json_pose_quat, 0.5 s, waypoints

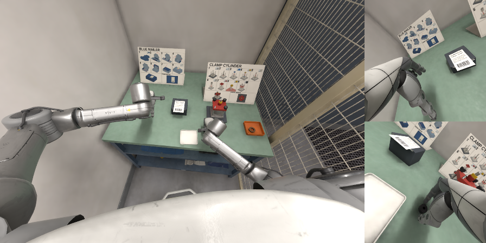R 544 -242 23, 0 1 -100, 99 -16 0, 20, tips 14 26 134, 17 76 136, 7 47 80, -11 43 71. L 643 82 208, 0 0 -100, -100 0 0, 104, tips 9 10 133, 25 -112 135, 6 -113 135, -11 -113 131. Base. Camera 127 -12 755, 57 -9 -82, -16 -99 0
{"right": {"position": [0.544, -0.242, 0.023], "rotation": [0.004, -0.760, -0.649, -0.002], "gripper": 0.020, "thumb": [0.014, 0.026, 0.134], "index": [0.017, 0.076, 0.136], "middle": [0.007, 0.047, 0.080], "ring": [-0.011, 0.043, 0.071]}, "left": {"position": [0.643, 0.082, 0.208], "rotation": [0.001, 0.707, -0.707, -0.001], "gripper": 0.104, "thumb": [0.009, 0.010, 0.133], "index": [0.025, -0.112, 0.135], "middle": [0.006, -0.113, 0.135], "ring": [-0.011, -0.113, 0.131]}, "base": [0.000, 0.000, 0.000]}

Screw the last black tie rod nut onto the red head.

{"right": {"gripper": 0.010, "thumb": [0.015, 0.030, 0.134], "index": [0.017, 0.069, 0.136], "middle": [0.007, 0.047, 0.079], "ring": [-0.010, 0.043, 0.071]}}
